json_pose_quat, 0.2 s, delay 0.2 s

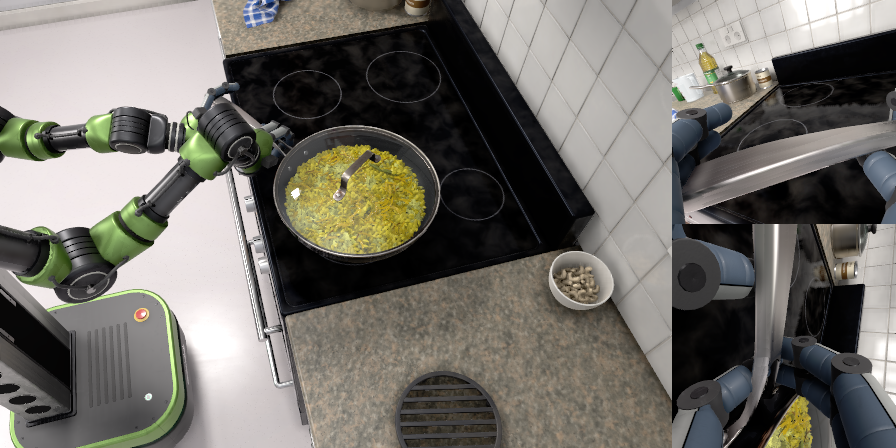R 654 53 1028, 62 61 -49, 38 31 87, 0, tips 0 -10 146, 12 -4 142, -12 -4 142. L 588 138 1048, 89 45 -5, 40 -84 -36, 90, tips 0 55 145, 12 -47 147, -12 -57 146. Camera 549 -731 1901, 15 53 -84, 97 -26 1
{"right": {"position": [0.654, 0.053, 1.028], "rotation": [0.182, 0.353, 0.788, 0.471], "gripper": 0.000, "thumb": [0.000, -0.010, 0.146], "index": [0.012, -0.004, 0.142], "middle": [-0.012, -0.004, 0.142]}, "left": {"position": [0.588, 0.138, 1.048], "rotation": [0.280, -0.725, -0.034, -0.628], "gripper": 0.090, "thumb": [0.000, 0.055, 0.145], "index": [0.012, -0.047, 0.147], "middle": [-0.012, -0.057, 0.146]}}

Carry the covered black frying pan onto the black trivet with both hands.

{"right": {"position": [0.657, 0.029, 1.038], "rotation": [0.185, 0.356, 0.788, 0.467], "gripper": 0.001, "thumb": [0.000, 0.019, 0.130], "index": [0.012, -0.013, 0.137], "middle": [-0.012, -0.013, 0.136]}, "left": {"position": [0.593, 0.121, 1.049], "rotation": [0.239, -0.712, -0.078, -0.655], "gripper": 0.076, "thumb": [0.000, 0.050, 0.146], "index": [0.012, -0.049, 0.147], "middle": [-0.012, -0.050, 0.147]}}
